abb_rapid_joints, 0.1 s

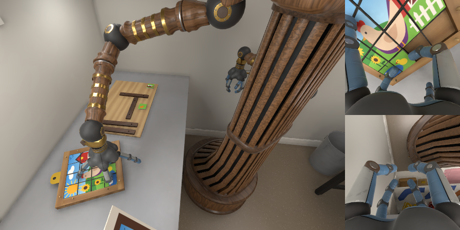R joints -1 -36 1 138 1 -102 -89, 265 -242 23, 0 0 -100, 1 100 0, 50, tips 0 -35 178, 35 0 179, 0 35 179, -35 0 179. L joints 37 74 120 99 -67 -64 18, 127 767 25, 0 1 -100, 96 -29 0, 45, tips 0 34 163, 137 0 165, 0 -30 163, -137 0 165. Torso joints 450. Base. Camera -362 755 785, 59 -41 -70, -56 -83 2
T_ROB_R: MoveAbsJ [-1.2,-35.7,1.1,137.7,0.8,-102.2,-89.1], vmax, fine, tool0;
T_ROB_R: g_MoveTo 49.7;
T_ROB_R: Set_thumb [0.0,-34.6,178.5];
T_ROB_R: Set_index [34.6,0.0,178.8];
T_ROB_R: Set_middle [0.0,34.6,178.8];
T_ROB_R: Set_ring [-34.6,0.0,178.8];
T_ROB_L: MoveAbsJ [36.6,74.2,120.5,98.5,-67.2,-63.6,18.3], vmax, fine, tool0;
T_ROB_L: g_MoveTo 44.7;
T_ROB_L: Set_thumb [0.0,34.0,163.0];
T_ROB_L: Set_index [136.5,0.2,165.0];
T_ROB_L: Set_middle [-0.4,-30.4,163.4];
T_ROB_L: Set_ring [-136.6,0.0,165.0];
Set_torso [449.7];
Set_base [0.0,0.0,0.0];

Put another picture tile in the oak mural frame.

T_ROB_R: g_MoveTo 49.3;
T_ROB_R: Set_thumb [0.0,-34.7,178.2];
T_ROB_R: Set_index [34.3,0.0,178.9];
T_ROB_R: Set_middle [0.0,34.3,178.9];
T_ROB_R: Set_ring [-34.3,0.0,178.9];
T_ROB_L: MoveAbsJ [36.8,74.1,120.5,98.1,-67.6,-63.8,18.6], vmax, fine, tool0;
T_ROB_L: g_MoveTo 29.7;
T_ROB_L: Set_thumb [0.0,32.3,162.0];
T_ROB_L: Set_index [135.6,0.2,165.7];
T_ROB_L: Set_middle [-0.9,-27.9,162.7];
T_ROB_L: Set_ring [-136.2,0.0,165.4];
